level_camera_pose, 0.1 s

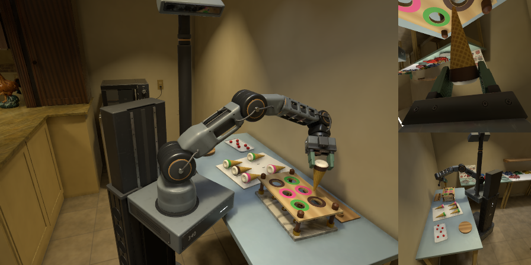R 448 413 732, -18 64 -74, 97 0 -24, 50. Base. Camera 1522, 0 37 93, 100 -1 0
R612603433482564426597500476050 B500500500

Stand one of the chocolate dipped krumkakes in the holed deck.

R613608429484560422598499480046
